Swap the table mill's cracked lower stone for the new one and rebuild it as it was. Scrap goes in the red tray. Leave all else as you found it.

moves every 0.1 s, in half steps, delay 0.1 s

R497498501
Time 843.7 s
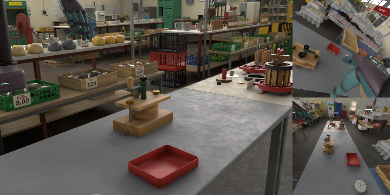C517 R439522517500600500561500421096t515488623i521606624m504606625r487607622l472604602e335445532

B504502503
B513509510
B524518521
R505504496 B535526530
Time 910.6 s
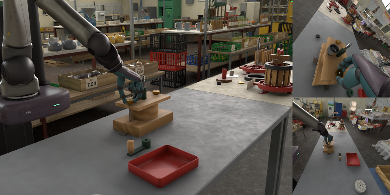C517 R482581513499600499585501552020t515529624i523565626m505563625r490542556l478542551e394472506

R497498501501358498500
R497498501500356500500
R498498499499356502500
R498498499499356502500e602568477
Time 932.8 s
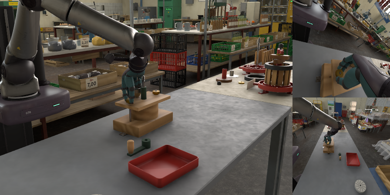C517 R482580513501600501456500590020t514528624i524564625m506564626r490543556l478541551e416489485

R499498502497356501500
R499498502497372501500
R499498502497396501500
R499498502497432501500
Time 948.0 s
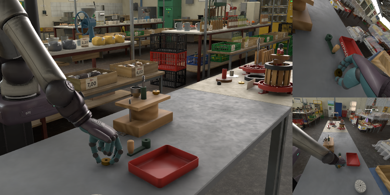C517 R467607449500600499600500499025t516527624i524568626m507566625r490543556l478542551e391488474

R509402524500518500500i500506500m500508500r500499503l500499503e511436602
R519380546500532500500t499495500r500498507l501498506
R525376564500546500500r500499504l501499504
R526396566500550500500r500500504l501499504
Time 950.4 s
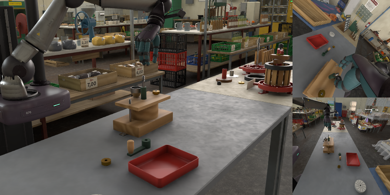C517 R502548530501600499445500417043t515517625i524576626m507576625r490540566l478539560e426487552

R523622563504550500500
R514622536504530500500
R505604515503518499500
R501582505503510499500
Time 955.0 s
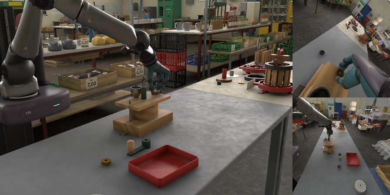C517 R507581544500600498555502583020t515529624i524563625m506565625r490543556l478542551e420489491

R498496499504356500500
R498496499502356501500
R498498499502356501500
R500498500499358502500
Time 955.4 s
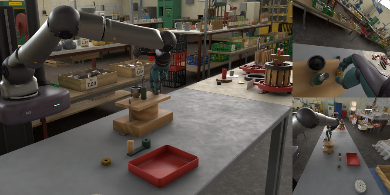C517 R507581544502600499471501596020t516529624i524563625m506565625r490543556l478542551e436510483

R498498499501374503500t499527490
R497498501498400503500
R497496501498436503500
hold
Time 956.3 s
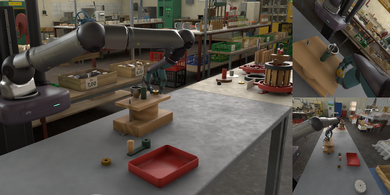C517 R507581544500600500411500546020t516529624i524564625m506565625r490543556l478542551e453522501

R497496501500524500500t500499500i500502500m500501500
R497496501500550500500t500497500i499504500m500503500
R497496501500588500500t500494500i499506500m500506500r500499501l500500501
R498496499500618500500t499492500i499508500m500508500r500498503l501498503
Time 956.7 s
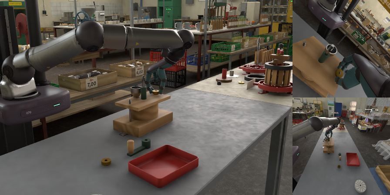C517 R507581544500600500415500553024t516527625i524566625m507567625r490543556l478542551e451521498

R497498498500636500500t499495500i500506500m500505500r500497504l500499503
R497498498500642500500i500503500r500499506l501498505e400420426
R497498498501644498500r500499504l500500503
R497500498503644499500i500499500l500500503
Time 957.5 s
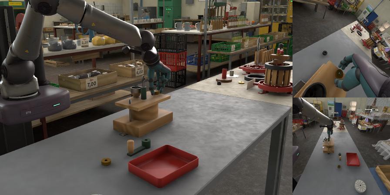C517 R507581545499600499561502579038t515520624i523573625m507574625r490540564l478540558e421490490

R498496496499592497500
R498496496499584497500l500499501e470452645
R499494497499580497500e474470634
R498494499499578497500e481484621
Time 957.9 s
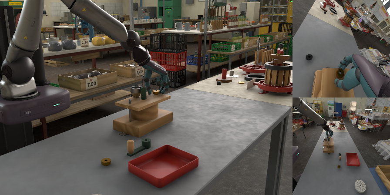C517 R507581545499600500595501530038t515520624i523573625m507574625r490540566l479539559e414476515

R498494499498576499500
R498496499498580499500
R499496497497588498500e498510606
R499496497497594498500
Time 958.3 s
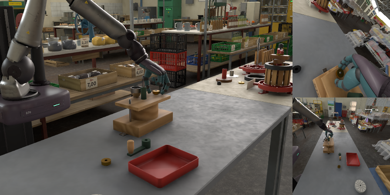C517 R507581544499600501599502483038t515520624i523573625m507574625r490540566l478539560e411474535

R499496497496610500500e522532597
R499496497497626501500
R500496500497638501500
R497498501497642501500
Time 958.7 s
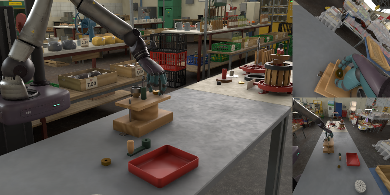C517 R507581544499600501568501427038t515520624i523573625m507574625r490540566l478539560e414479551

R497498501497642501500
R496500502499642502500
R497500501499644502500
R495500501501642503500
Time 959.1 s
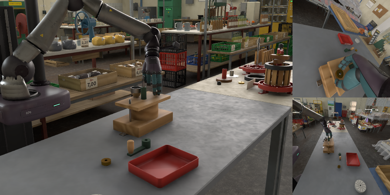C517 R508580544501600501488501401038t515520624i523573625m507574625r490540566l478539560e427492562

R496498500500622504500
R496498500500596504500
R496498500501560503500
hold
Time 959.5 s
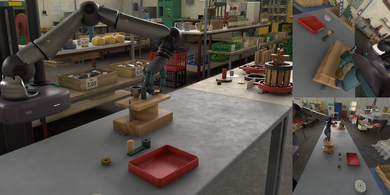C517 R508581544501600500423501436038t515520624i523573625m507574625r490540566l478539560e442506560

hold
hold
hold
Rt500504500i500497500m500496500
Rt500505500i500495500m500495500
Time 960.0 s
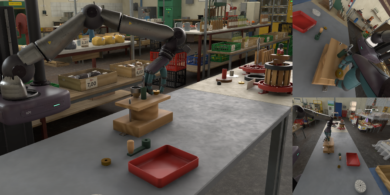C517 R507581544500600500415500447038t515521624i523573625m507574625r490540566l478539560e444508559

Rt500505500m500495500
Rt500505500i500495500m500495500
Rt500504500i500495500m500495500
Rt500499500i500495500m500495500
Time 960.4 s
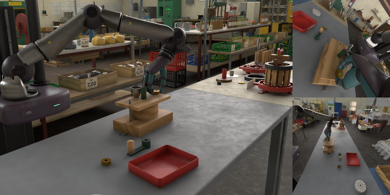C517 R507581544500600500416500446027t515526625i523568625m507568625r490540566l478539560e444508559

Rt500501500i500499500m500499500
Rt501511497i500496498m499496498r500500499l501500499
Rt502523493i499492497m499492496r500500497l501500497
Rt503530489i498487496m499487495
Ri498487496m500488495r500500497l501500497
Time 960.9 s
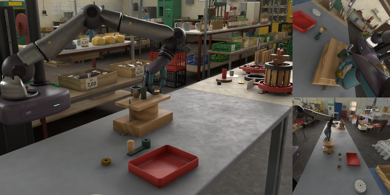C517 R508581544500600500416500446022t515527624i524565625m506565625r490540565l479539559e444508559

R496498500500482500500r500500497l501501497
R496498500500458500500m500488495
R496498500500420500500r500500497l500500498
R498498499500388500500t502528490i498487496l500500498
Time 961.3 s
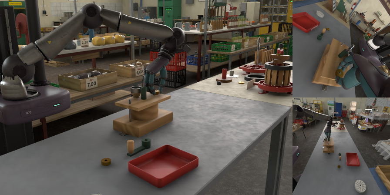C517 R508581544500600501421500438021t516528624i524564625m507564625r490540561l479540555e442506560

R498498499498368499500r500501497l500500498
R498498499498360499500
R497498501498356499500
R497498501500356500500r500501499l500501499
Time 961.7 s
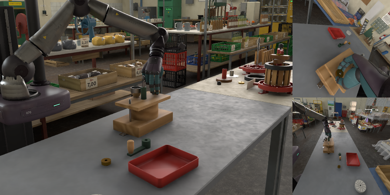C517 R508581544500600501483501401021t516528624i523564625m507564625r490541558l479540553e429494563

R496498500500356500500
R497498498501358498500
R498498499501370498500r499501499l500501499
R498498499501386498500
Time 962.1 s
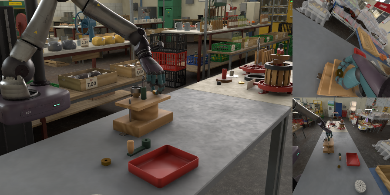C517 R507581544499600500566501425021t516528624i523564625m507564625r490541557l479541552e414480553

R498498499501400498500
R498498499501410498500
R498498499501418498500
R498498499501424498500e513502389
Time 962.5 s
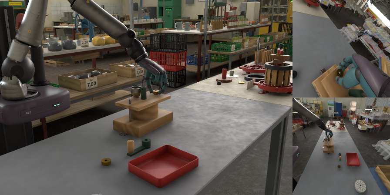C517 R507581544499600499598501481021t516529624i523564625m507565625r490542556l478541551e410474537

R498498499503424499500e517512382
R498500499502422501500
R498500499502418501500e526538362
R498498499503416499500
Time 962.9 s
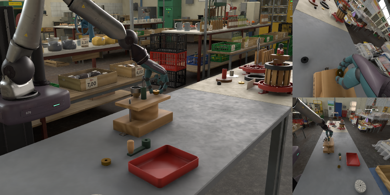C517 R507581544499600499596501528021t516529624i523564625m507565625r490542556l478541551e413476517

R498498499503402499500
R498498499503384499500
R500496500502368501500
R498496499502358501500
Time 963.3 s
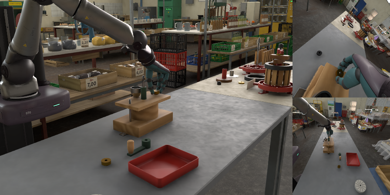C517 R507581544500600498565501576021t515528624i523564625m507565625r490542556l478541551e419487493

R500498500502356501500
R498498499502356501500
R498498499501356503500
R498498499501356503500
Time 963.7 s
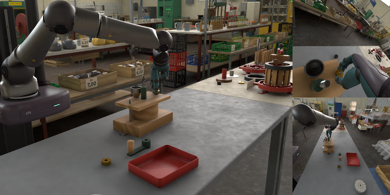C517 R507580544501600499484501599021t516528624i523564625m507564625r490542556l478541551e436508484

R497498501501372503500
R497498501499396502500t500527490r500501499
R497498501498432503500
R497498501496464502500
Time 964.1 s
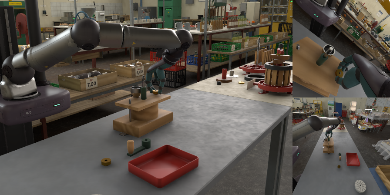C517 R508580544501600501419500559021t516528624i523564625m507564625r490542556l478541551e450520497

hold
hold
hold
Rt500520493i499491497m499491496
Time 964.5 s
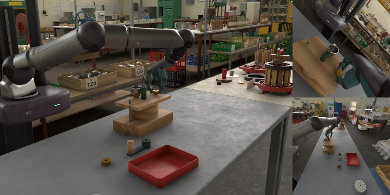C517 R508580544500600500411500545021t516528624i523564625m507564625r490543556l478541551e453522501

R497496501500506500500t500506499i500497499m500497499
R497496501500526500500t500499500i500501500m500501500
R497496501500552500500t500497500i499503500m500503500
R496498500500588500500t500495500i499505500m500505500r500500501
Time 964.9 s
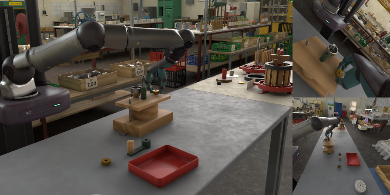C517 R508580544500600500412500547023t515527625i524565625m507565625r490543556l478541551e452521501

R497498498500616500500t500493500i500509500m500508500r500499502l500499501
R497498498500634500500t500495500i500507500m500506500r500498506l500498505
R497498498500642500500t500498500i500503500m500503500r500499504l500499504
R496498500502644501500l501499506
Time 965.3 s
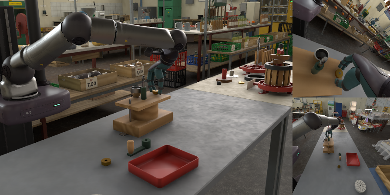C517 R508580544500600499458501591038t515520625i523574625m507573625r490542558l478540553e442513488

R497498498503644499500r500498504
R497500498501644498500l501499504
R497502498499642497500l500500502
R497500498499624497500r500500502l500500501
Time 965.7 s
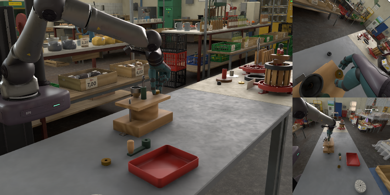C517 R507580545499600499543501590038t515520625i523573625m507574625r490539564l479539559e424494487

R498498496499606497500
R499496497501592498500r500501501
R499494497499584497500r500501501e470456636
R498494499499578497500
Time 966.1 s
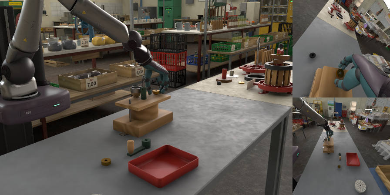C517 R507581544498600500591502541038t515520625i523573625m507574625r490539565l478539560e415478510

R498494499499576497500e481482619
R497494501498576499500
R498496499498580499500e491502609
R498496499498586499500
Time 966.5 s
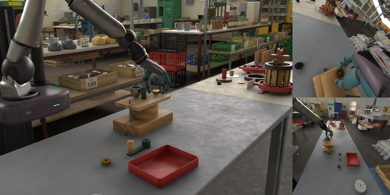C517 R507581544499600501600501495038t515520625i523573625m507574625r490540566l478539560e411474531

R499496497497590498500
R499496497496604500500
R500496500496622500500
R500496500497636501500
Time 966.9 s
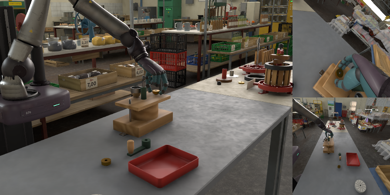C517 R507580544500600501583501444038t515520625i523573625m507574625r490540566l478539560e411477548

R497498501497642501500
R496498500497644501500
R495500501499644502500
R496500502499644502500
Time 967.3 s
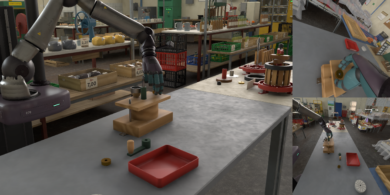C517 R508580544501600501523501403038t515520625i523573625m507574625r490540566l478539560e422488561

R496500502501642503500
R496500502500624504500
R495500501501598505500
R496498500501562503500
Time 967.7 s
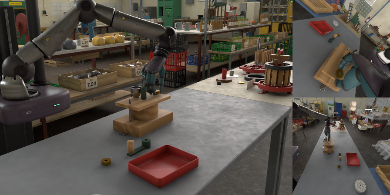C517 R508580544502600500433501425038t515520625i523573625m507574625r490540566l478539560e438503562

R496498500501532503500
hold
hold
hold
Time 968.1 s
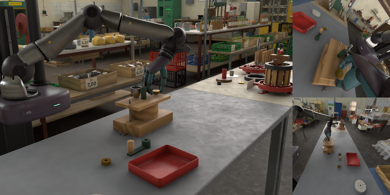C517 R507580544500600500415500447038t515520625i523573625m507574625r490540566l478539560e444508559

Rt500505500i500495500m500495500
hold
Rt500505500i500495500m500495500
Rt500505500i500495500m500495500
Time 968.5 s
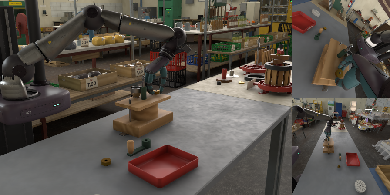C517 R507580544499600500415500447030t515524625i523569625m507569625r490540566l478539560e444508559

Rt500504500i500495500m500495500
Rt499500500i500495500m500495500
Rt500503499i500499499m500499499
Rt501514496i499494498m499495497r500500498l501500499
Rt502525492i499490497m499490496r500500497l501500497
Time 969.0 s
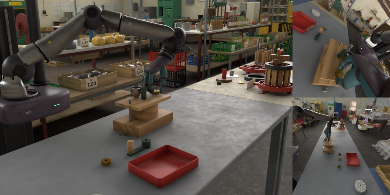C517 R507580544499600500415499447024t515526625i523565625m507565625r490540566l478539560e444508559

Rt503529490i498486496m499487495r500500497
R497496498501492498500r500500497l501500497
R497498498501472498500i498486495r500500497
R497498498501444498500r500500497l500500498
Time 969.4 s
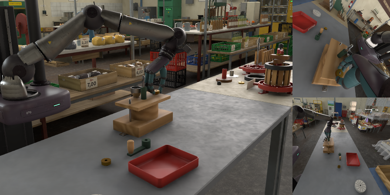C517 R507580544500600500417500444020t515529624i523565625m505563625r490540562l479539556e444508559

R498498499500408500500r500500497l500500498
R498496499498380499500
R498496499498362499500r500501497l500501498
R497496501498358499500
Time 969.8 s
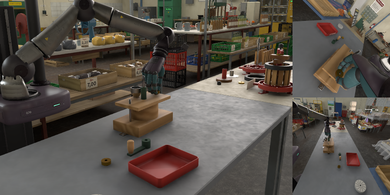C517 R507580544500600501460501408020t515528624i523564625m505563625r490540559l479539554e435500564

R498496499498356499500
R498498499500356500500t503528489r499501499l500501499
R497498501500356500500
R497498501501362498500
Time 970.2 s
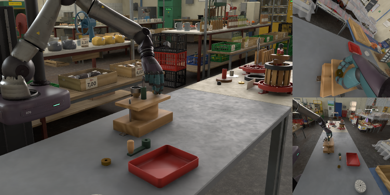C517 R507580544499600500546501411020t515528624i523564625m505563624r490541557l478541552e418484560

R497496501499378497500m500490496r500501499l500501499
R497498501501394498500
R499498502501406498500
R500498500503416499500
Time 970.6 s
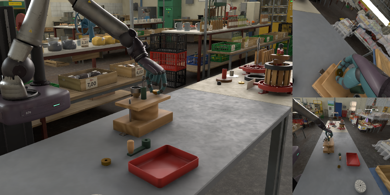C517 R507580544499600499594501465020t516530624i523566625m505564625r490542556l478542551e410476545

R500498500501422498500e510496394
R498498499501426498500e513504392
R498498499501426498500e517514385
R498498499500422500500e522524373
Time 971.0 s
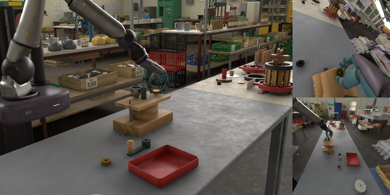C517 R507580544499600499599501512020t515530624i523566625m505564625r490542556l478542551e411474527

R499498502500418500500
R499498502502414501500
R499498502503398499500
R497496501503378499500e560604364
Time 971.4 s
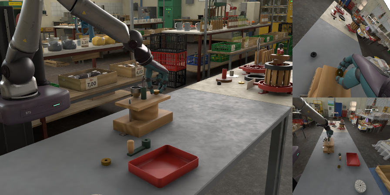C517 R507580544499600499581501558020t515529624i523565625m505564625r490542556l478542551e415480505

R497496501503362499500
R497496501502356501500
R497496501502356501500
R497498501500356500500
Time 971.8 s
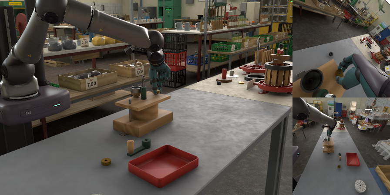C517 R507580544500600500513500599020t515529624i523565625m505564625r490542556l478542551e427499485

R496498500500356500500
R496498500499358502500
R496498500498376503500
R496498500496402502500
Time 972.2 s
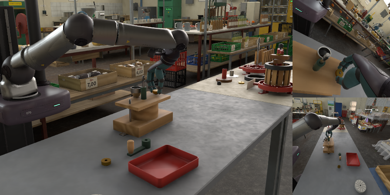C517 R508580544501600501433500574020t515529624i523565625m506564625r490542556l478542551e445516491

R496496500496438502500
hold
R496498500497490501500
hold
